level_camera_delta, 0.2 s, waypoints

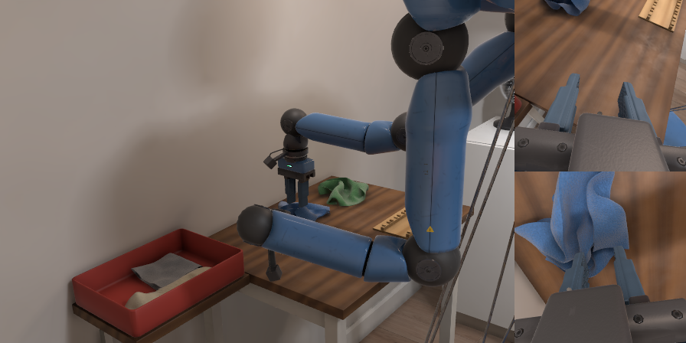R 79 629 1550, 0 100 0, 72 0 -70, 33. L 48 578 1213, 33 50 80, 92 0 -38, 48. Base. Camera 702, -2 33 94, 100 5 0

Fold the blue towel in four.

R501516500500500500497 L500500500 B500500500
